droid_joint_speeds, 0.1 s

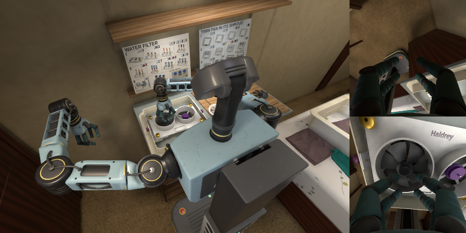R joints 87 4 -88 69 -87 95 -29, 474 36 112, -13 -1 -99, 8 -100 0, 31, tips 18 -24 131, 19 23 131, -19 20 130, -19 -20 130. L joints 115 74 -111 83 -74 97 -21, 456 447 179, -9 -15 -98, 86 -50 0, 32, tips 19 24 131, 19 -24 131, -19 -24 131, -19 24 131. Torso joints 651. Base. Camera -185 251 828, 65 -26 -72, -43 -90 -6

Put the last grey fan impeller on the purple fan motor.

[-0.01, 0.91, 0.05, 0.86, 0.03, -0.03, 0.63, 0.72, 0.000, 0.000, 0.000, 0.000, 0.000, 0.000, 0.000, 0.011, 0.009, 0.000, 0.000, 0.000, 0.00, 0.00, 0.00, 0.00, 0.00, 0.00, 0.00, 0.71, 0.000, 0.000, 0.000, 0.000, 0.000, 0.000, 0.000, 0.000, 0.000, 0.000, 0.000, 0.000, 0.000, 0.000, 0.000, 0.00]
